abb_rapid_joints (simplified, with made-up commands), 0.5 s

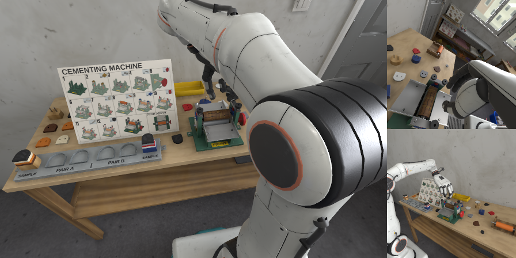R joints -12 2 91 -78 122 67, 523 -42 219, 3 -2 -100, -15 -99 1, 37, tips 21 37 177, 33 95 178, 9 96 178, -14 57 94, -31 56 84. Torso joints 320. Base. Head -10 46. Camera 20 143 588, 69 -12 -72, -17 -99 0
MoveAbsJ [-12.1,2.3,91.1,-78.2,122.2,67.5], v10, fine, tool0;
g_MoveTo 36.7;
Set_thumb [21.2,37.5,176.6];
Set_index [33.5,95.5,177.9];
Set_middle [8.9,95.5,177.7];
Set_ring [-14.0,56.8,93.7];
Set_little [-30.6,56.0,84.1];
Set_torso [320.4];
Set_base [0.0,0.0,0.0];
Set_head [-9.7,45.8];

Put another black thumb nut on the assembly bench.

MoveAbsJ [-15.8,15.8,78.6,-85.8,149.6,75.0], v200, fine, tool0;
g_MoveTo 36.8;
Set_thumb [21.2,37.2,176.3];
Set_index [33.5,95.4,177.9];
Set_middle [8.9,95.4,177.8];
Set_ring [-14.0,57.0,93.4];
Set_little [-30.4,56.0,84.1];
Set_base [-0.2,0.2,0.0];
Set_head [-9.6,45.8];
